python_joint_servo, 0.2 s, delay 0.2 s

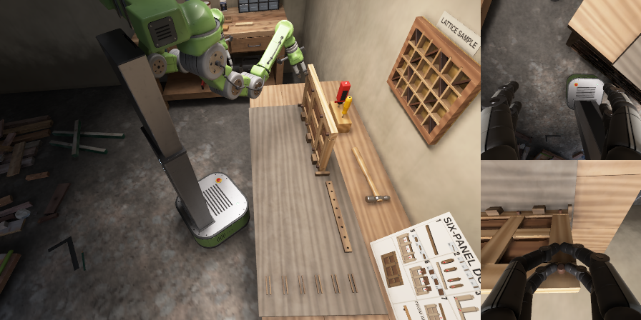R joints -17 32 13 76 113 129 88, 662 -106 259, 36 -25 -90, 58 82 0, 0, tips 18 -8 145, 18 6 145, -18 14 146, -18 -14 146. L joints 19 -33 88 58 61 -149 132, 425 315 230, 0 0 -100, 0 -100 0, 126, tips 18 74 147, 18 -74 147, -18 -74 147, -18 74 147. Torso joints 816. Base. Camera -218 -873 989, 31 54 -78, 81 -58 -8
right.servo_j([-0.305, 0.551, 0.222, 1.326, 1.967, 2.251, 1.544])
right.gripper.move(0.000)
right.move_thumb(0.018, -0.008, 0.145)
right.move_index(0.018, 0.006, 0.145)
right.move_middle(-0.018, 0.014, 0.146)
right.move_ring(-0.018, -0.014, 0.146)
left.servo_j([0.328, -0.575, 1.543, 1.009, 1.067, -2.605, 2.310])
left.gripper.move(0.126)
left.move_thumb(0.018, 0.074, 0.147)
left.move_index(0.018, -0.074, 0.147)
left.move_middle(-0.018, -0.074, 0.147)
left.move_ring(-0.018, 0.074, 0.147)
torso.move(0.816)
base.move(0.000, 0.000, 0.000)

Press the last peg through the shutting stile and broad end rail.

right.servo_j([-0.305, 0.552, 0.222, 1.325, 1.967, 2.252, 1.544])
right.gripper.move(0.019)
right.move_thumb(0.018, -0.017, 0.147)
right.move_index(0.018, 0.017, 0.147)
right.move_middle(-0.018, 0.018, 0.146)
right.move_ring(-0.018, -0.019, 0.146)
left.servo_j([0.328, -0.574, 1.543, 1.009, 1.067, -2.604, 2.310])
